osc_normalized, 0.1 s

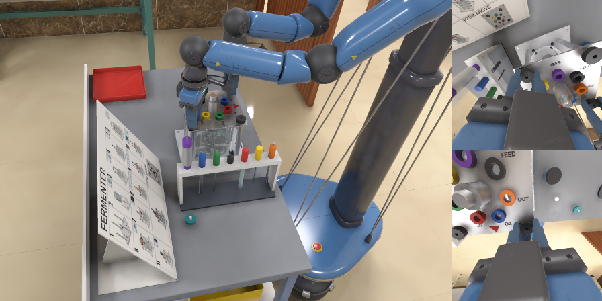R 472 -74 198, 0 0 -100, 9 -100 0, 26. L 611 59 200, 0 1 -100, -52 -86 -1, 26. Base. Camera 778 895 959, -21 -66 -72, -97 24 7

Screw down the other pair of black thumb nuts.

[0.000, 0.000, 0.000, 0.000, 0.001, -0.329, 0.99, 0.001, 0.003, 0.000, 0.001, 0.001, -0.336, 1.00, 0.000, 0.000, 0.000]
